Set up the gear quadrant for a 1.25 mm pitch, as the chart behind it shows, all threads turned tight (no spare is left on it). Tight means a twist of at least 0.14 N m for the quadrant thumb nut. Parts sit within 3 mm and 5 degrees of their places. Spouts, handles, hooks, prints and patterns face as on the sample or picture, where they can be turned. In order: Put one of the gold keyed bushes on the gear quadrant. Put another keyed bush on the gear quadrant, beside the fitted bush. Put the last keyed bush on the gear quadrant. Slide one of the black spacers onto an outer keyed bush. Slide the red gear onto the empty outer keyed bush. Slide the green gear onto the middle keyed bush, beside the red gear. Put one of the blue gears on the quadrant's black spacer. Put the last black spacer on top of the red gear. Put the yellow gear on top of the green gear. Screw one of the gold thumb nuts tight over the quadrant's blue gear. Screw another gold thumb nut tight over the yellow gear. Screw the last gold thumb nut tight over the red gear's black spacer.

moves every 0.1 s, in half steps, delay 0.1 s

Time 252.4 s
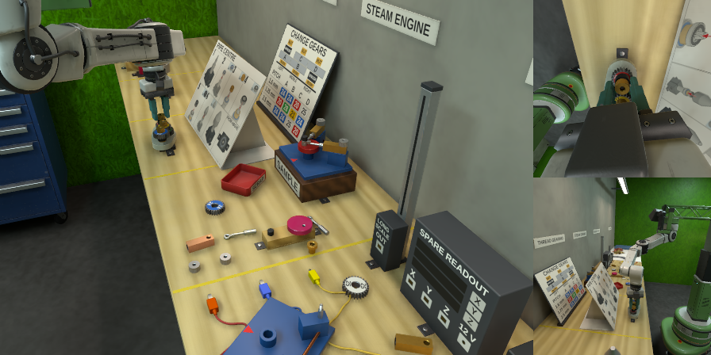C532 R412652585500600500585500553030e433570508

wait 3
R500500500500454500500
R500500500500406500500
R500500500500386500500
R500498500500386500500
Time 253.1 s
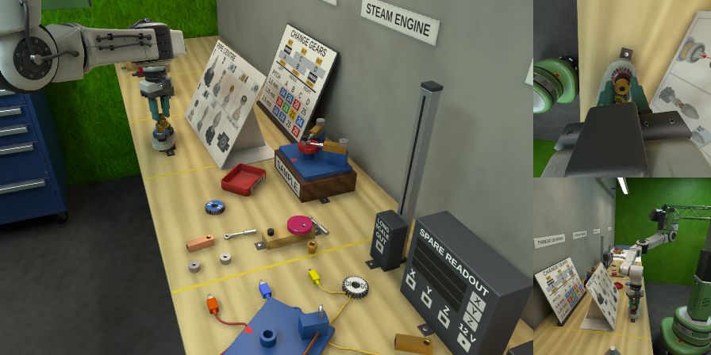C532 R413653585500600500563500578030e433571508

R498498500500386500500
R498498500500386500500
R500500498500386500500
R500500498500386500500
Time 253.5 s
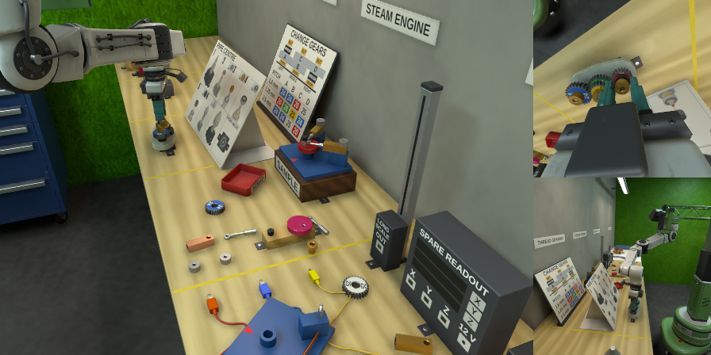C532 R412652585500600500474500597030e432571508

R500500500500386500500
R500498500500386500500
R500498500500384500500
R500498500500384500500
